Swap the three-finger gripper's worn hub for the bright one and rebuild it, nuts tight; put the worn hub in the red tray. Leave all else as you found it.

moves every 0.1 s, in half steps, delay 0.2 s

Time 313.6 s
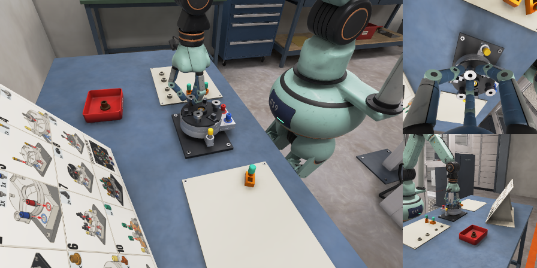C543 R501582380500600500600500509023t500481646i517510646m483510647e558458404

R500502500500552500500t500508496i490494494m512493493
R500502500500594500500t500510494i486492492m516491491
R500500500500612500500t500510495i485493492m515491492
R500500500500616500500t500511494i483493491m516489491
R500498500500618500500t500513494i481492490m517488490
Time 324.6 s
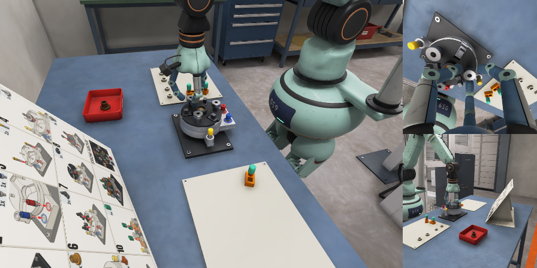C543 R501582380500600500453500588033t500476647i521512646m479512647e558458403

R500500500500382500500
R500500500500382500500
R500500500500382500500
R500500500500382500500
R500500500502382500500
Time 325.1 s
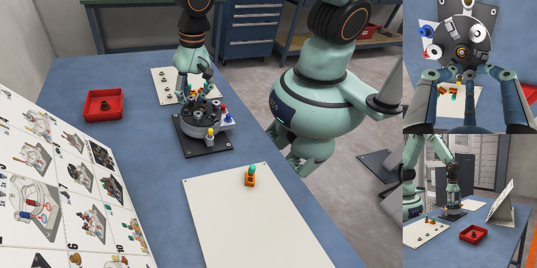C543 R501582380499600500400499496032t500476647i521512646m479512647e558458404

R500500500502382500500
R500500500500382498500
R500500500500382498500
R498500500500382500500
R500500500500382500500
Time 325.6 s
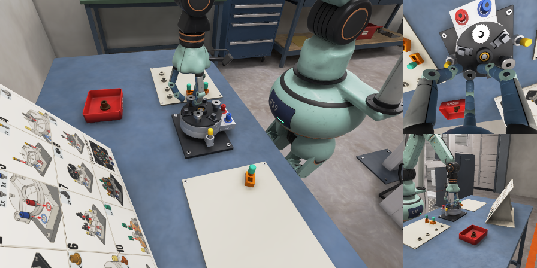C543 R501582380500600500459500409032t500476647i521512646m479512647e558458404

R500500500500382500500
R500500500500380500500
R500500500500382500500
R500500500500382500500
R500500500500382500500
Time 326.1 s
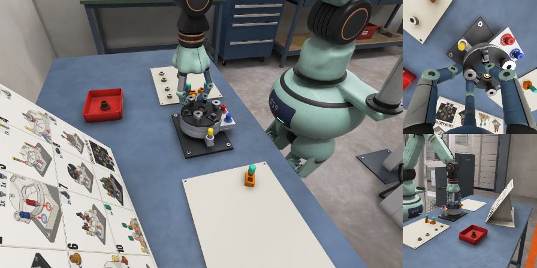C543 R501582380500600500564500423032t500476647i521512646m479512647e558459403

R500500500500390500500
R500500500500432500500
hold
R500500500500496502500
hold
